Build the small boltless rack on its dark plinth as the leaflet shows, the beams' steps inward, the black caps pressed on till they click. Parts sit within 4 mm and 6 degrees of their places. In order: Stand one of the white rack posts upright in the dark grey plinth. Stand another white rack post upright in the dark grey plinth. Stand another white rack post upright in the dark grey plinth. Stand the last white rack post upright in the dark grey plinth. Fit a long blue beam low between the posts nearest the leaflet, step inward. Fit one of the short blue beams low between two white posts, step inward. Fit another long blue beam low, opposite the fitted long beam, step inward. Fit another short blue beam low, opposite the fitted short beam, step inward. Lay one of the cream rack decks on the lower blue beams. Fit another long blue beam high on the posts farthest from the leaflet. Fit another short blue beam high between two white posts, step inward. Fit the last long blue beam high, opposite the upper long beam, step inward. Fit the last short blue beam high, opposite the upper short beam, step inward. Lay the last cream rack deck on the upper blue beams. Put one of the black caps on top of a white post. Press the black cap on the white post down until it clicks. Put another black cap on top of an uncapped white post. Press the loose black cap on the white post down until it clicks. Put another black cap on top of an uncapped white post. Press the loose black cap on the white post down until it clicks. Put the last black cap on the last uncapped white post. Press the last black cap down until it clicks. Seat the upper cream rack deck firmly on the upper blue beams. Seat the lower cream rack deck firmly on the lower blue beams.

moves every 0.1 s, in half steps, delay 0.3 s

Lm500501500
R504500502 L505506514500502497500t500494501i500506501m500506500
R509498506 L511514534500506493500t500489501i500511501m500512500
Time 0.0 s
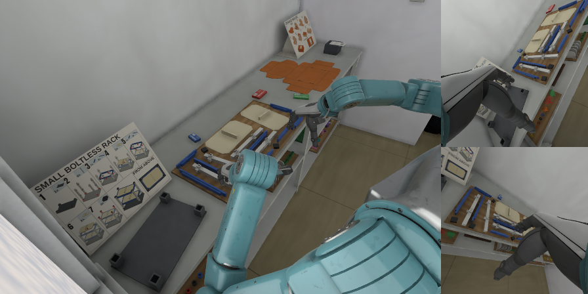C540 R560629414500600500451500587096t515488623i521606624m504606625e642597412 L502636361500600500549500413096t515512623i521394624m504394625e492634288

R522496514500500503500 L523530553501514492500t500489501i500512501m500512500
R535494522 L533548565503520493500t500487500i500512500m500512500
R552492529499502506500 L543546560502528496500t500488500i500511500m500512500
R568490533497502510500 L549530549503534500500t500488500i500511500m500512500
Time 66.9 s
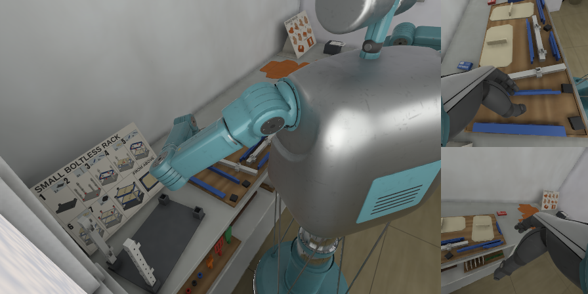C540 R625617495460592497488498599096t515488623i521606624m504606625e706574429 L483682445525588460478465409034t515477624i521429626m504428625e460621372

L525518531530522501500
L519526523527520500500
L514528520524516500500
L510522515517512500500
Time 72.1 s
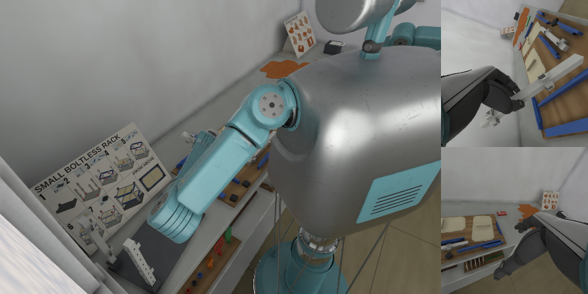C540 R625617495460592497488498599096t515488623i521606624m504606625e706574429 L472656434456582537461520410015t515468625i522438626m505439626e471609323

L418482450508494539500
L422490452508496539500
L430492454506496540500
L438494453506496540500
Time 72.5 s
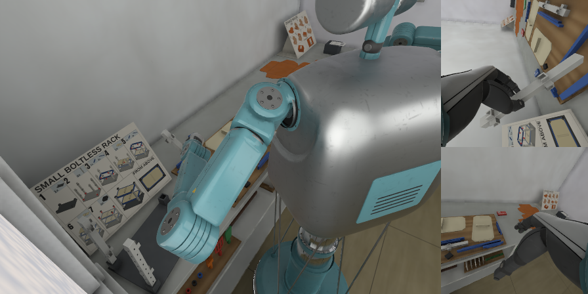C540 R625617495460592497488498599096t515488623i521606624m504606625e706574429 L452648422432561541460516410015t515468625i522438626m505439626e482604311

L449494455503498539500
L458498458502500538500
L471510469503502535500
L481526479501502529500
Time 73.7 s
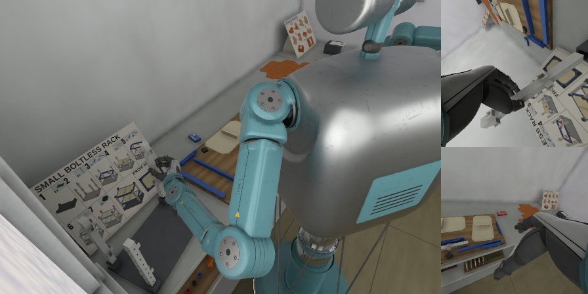C540 R625617495460592497488498599096t515488623i521606624m504606625e706574429 L432652407412518544456499410015t515468625i522438626m505439626e504619310

Lt499487496i499507498m500504497
Lt500485494i501508497m501506497
hold
hold
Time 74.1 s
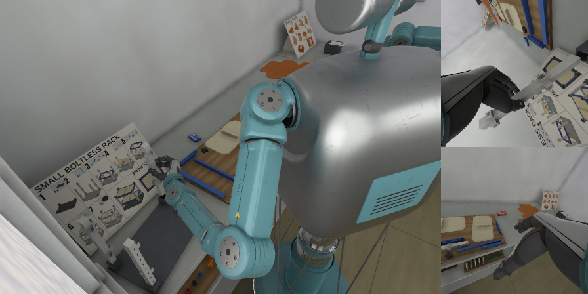C540 R625617495460592497488498599096t515488623i521606624m504606625e706574429 L432652407412518544456499410016t515468625i520437626m503438625e504619310

hold
Lt501497500i500503500m500503501
Lt502495500i500504500m500504501
L502502499t502493500i500506500m500506501
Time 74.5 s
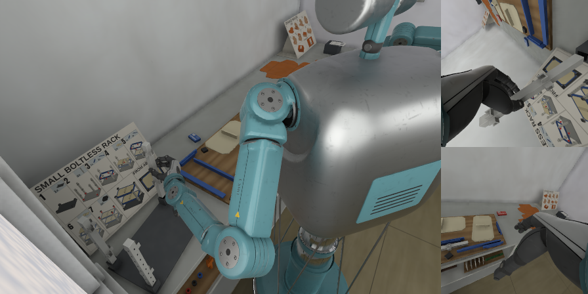C540 R625617495460592497488498599096t515488623i521606624m504606625e706574429 L432652407412518544456499410015t515468624i521438625m504437625e504619310

L502504496t501490499i499507499m500507500
L502506496t500487498i499508498m500507498
L502504499t499484496i499509497m500507496
L501504502
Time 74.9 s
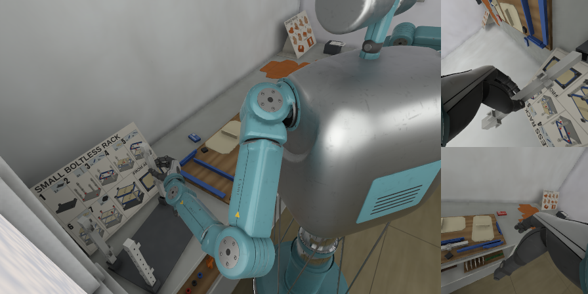C540 R625617495460592497488498599096t515488623i521606624m504606625e706574429 L433653407412518544456499410016t516469626i522438626m504439627e505619310

L500506500
L500508500t498494496i501501498m501498498
L500510500t498492494i501500498m501498497
L500510500t498493493i501500498m502498496
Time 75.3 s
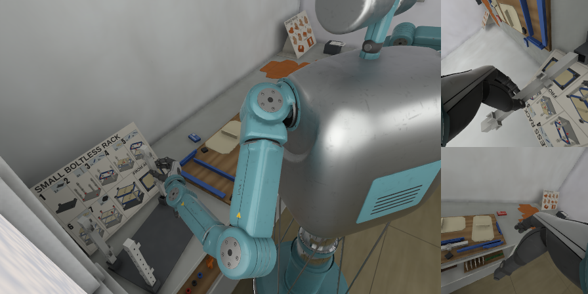C540 R625617495460592497488498599096t515488623i521606624m504606625e706574429 L433654407412518544456499410015t516469626i521439626m504440626e505619310

L499508498t500489493i500503498
Lt502488495i500507498m501503499
Lt505488498i499511499m499507502
hold
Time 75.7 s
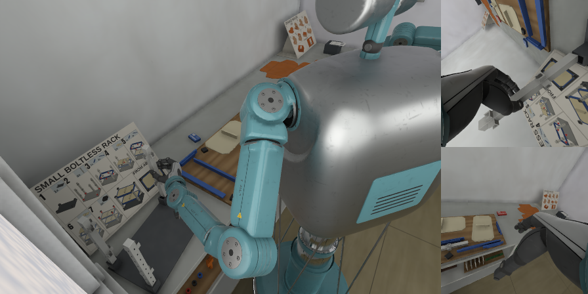C540 R625617495460592497488498599096t515488623i521606624m504606625e706574429 L433655407412517544455499410016t513467622i522436625m505436623e506620311

hold
Lt505488497i499505499m499503500
Lt506487496i499506497m499503498
Lt507487496i499508496m500504497
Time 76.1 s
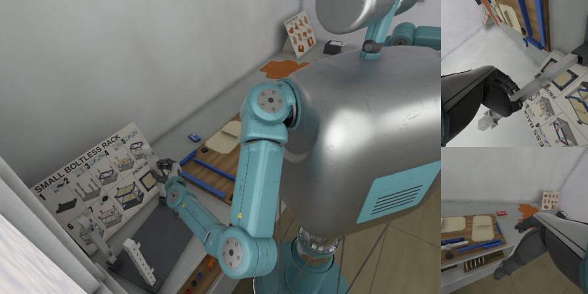C540 R625617495460592497488498599096t515488623i521606624m504606625e706574429 L433655407412517544455499410015t513468623i521437626m504438626e506620311

Lt507488497m500505496
L500498500i500512496m501506496
L500494500i500513495m501507496
L500494500
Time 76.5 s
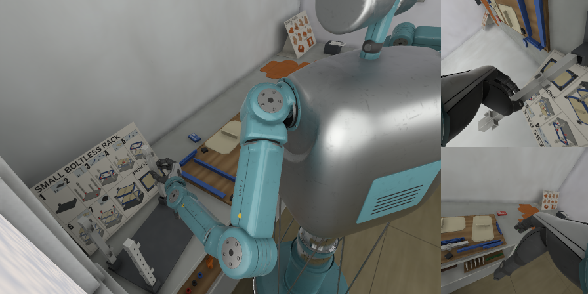C540 R625617495460592497488498599096t515488623i521606624m504606625e706574429 L433655407412517544456499410015t515468623i521437625m503438625e506620311

L500494500
Lt498485496i500500501m500497503
Lt495485495i500501502m500495505
Lt493485495i499504501m500495505
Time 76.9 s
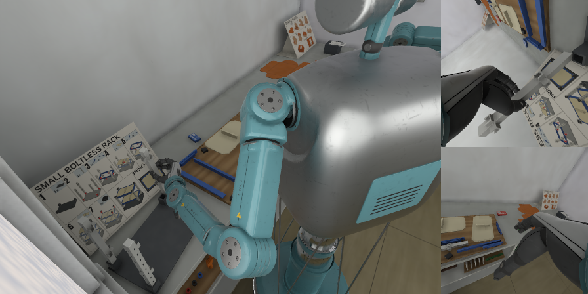C540 R625617495460592497488498599096t515488623i521606624m504606625e706574429 L433654406412518544456499410014t520470624i521439624m504441623e505619311

Lt493487495i499509499m500498503
Lt495489496i499512497m500504499
Lt500490497i499511498m500507498
hold
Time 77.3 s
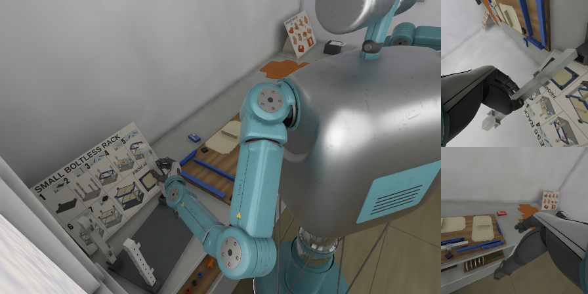C540 R625617495460592497488498599096t515488623i521606624m504606625e706574429 L433654406412518544456499410015t514464622i521434627m504433629e505619310

hold
L509494489503508500500
L517488478507518500500
L514486475512524499500
